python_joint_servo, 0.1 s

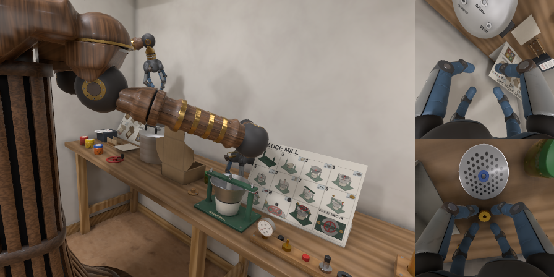R joints 32 73 -91 82 73 -86 6, 762 -137 807, 0 -1 -100, 71 71 0, 46, tips 0 -33 179, 33 0 179, 0 33 179, -33 0 179. L joints 83 100 -66 110 91 -98 40, 607 546 1229, 29 17 -94, -93 -17 -32, 69, tips 0 45 179, 45 0 179, 0 -44 179, -44 0 178. Torso joints 283. Base. Camera -72 -902 1304, 60 76 -25, 80 -60 8
right.servo_j([0.552, 1.280, -1.595, 1.425, 1.280, -1.507, 0.102])
right.gripper.move(0.046)
right.move_thumb(0.000, -0.033, 0.179)
right.move_index(0.033, 0.000, 0.179)
right.move_middle(0.000, 0.033, 0.179)
right.move_ring(-0.033, 0.000, 0.179)
left.servo_j([1.454, 1.752, -1.156, 1.926, 1.589, -1.709, 0.697])
left.gripper.move(0.069)
left.move_thumb(0.000, 0.045, 0.179)
left.move_index(0.045, 0.000, 0.179)
left.move_middle(0.000, -0.044, 0.179)
left.move_ring(-0.044, 0.000, 0.178)
torso.move(0.283)
base.move(0.000, 0.000, 0.000)

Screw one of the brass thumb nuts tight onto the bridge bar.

right.servo_j([0.552, 1.269, -1.600, 1.420, 1.269, -1.498, 0.099])
left.move_thumb(0.000, 0.044, 0.179)
left.move_index(0.045, 0.000, 0.178)
left.move_middle(0.000, -0.045, 0.178)
left.move_ring(-0.044, 0.000, 0.179)
